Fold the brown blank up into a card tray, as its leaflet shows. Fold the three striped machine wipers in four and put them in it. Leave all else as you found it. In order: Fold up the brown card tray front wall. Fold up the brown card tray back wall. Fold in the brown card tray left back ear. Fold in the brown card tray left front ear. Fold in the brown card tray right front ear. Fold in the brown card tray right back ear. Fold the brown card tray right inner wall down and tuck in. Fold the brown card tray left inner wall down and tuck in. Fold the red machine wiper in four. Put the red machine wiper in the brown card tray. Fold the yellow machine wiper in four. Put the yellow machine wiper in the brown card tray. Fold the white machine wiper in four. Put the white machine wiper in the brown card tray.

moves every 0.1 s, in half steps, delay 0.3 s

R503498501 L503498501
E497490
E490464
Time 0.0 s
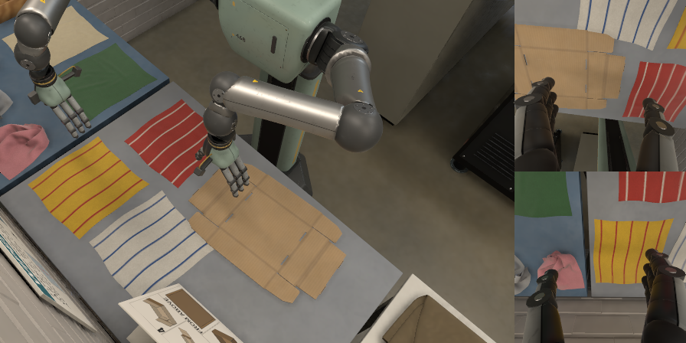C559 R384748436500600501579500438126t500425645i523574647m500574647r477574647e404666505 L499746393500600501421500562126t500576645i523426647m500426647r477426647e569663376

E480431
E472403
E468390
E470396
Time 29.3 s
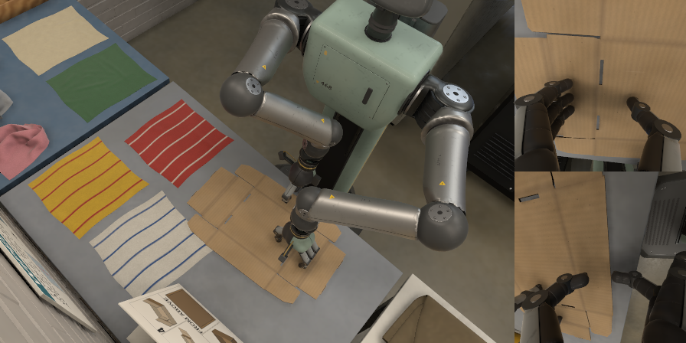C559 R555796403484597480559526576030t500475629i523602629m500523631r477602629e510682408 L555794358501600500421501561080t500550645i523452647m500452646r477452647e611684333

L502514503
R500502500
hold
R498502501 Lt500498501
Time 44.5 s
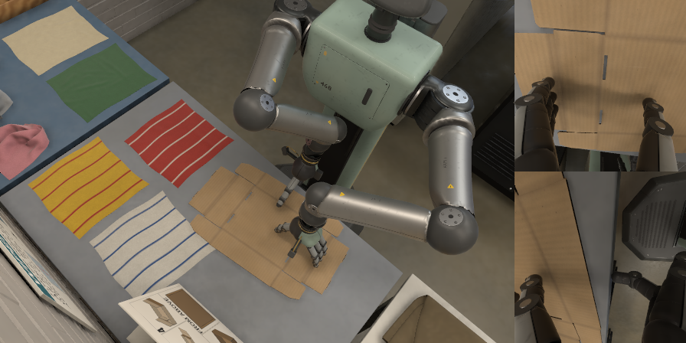C559 R559802412483596478559528576100t500406633i523603629m500523630r477603629e518690404 L560792362500600501418499557126t500576645i523426647m500426647r477426647e616683331

L501502502
hold
hold
hold
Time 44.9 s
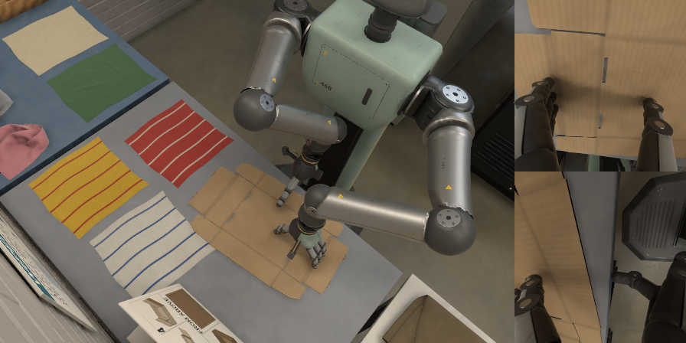C559 R559802412483596478559528576100t500406633i523603629m500523630r477603629e518690404 L559794361499600500418499557126t500576645i523426647m500426647r477426647e616685331

L500500503
L500504503
L500506503
L500506503
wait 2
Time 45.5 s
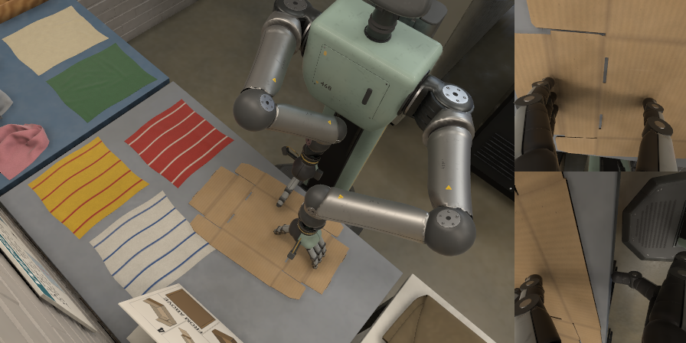C559 R559802412483596478559528576100t500406633i523603629m500523630r477603629e518690404 L560795361499600500418499557126t500576645i523426647m500426647r477426647e616685331

hold
Lr500502500
hold
Lt500499500m500501501
Lr500502501
hold
Lt500499500i500501501
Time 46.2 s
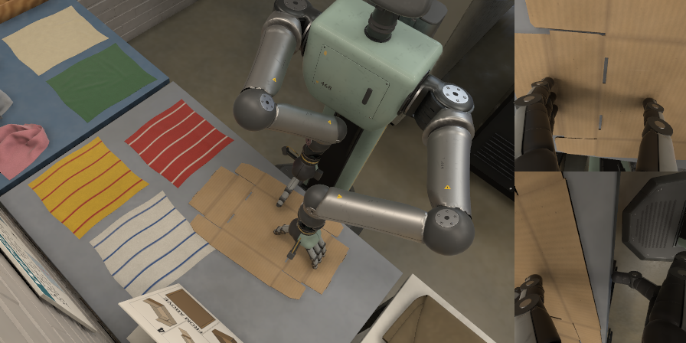C559 R559802412483596478559528576100t500406633i523603629m500523630r477603629e518690404 L559795361499600500418499557126t500576645i523425646m500425646r477425646e615685331

Lm500502501
hold
L502504503i500502500m500502500
L505504506r500503501
L507504509503502500500i500502500m500502500r500503502
L508504514t500498501
L510504515501502502500
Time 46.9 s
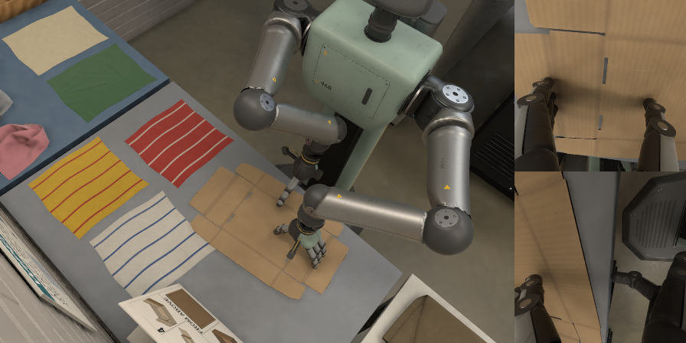C559 R559802412483596478559528576100t500406633i523603629m500523630r477603629e518690404 L559795362500600500418500557126t500576644i523426647m500426647r477425646e615685331

L510504515501504502500m500502501
L512506516
L512506516500502500500i500502501
L512504516500502500500
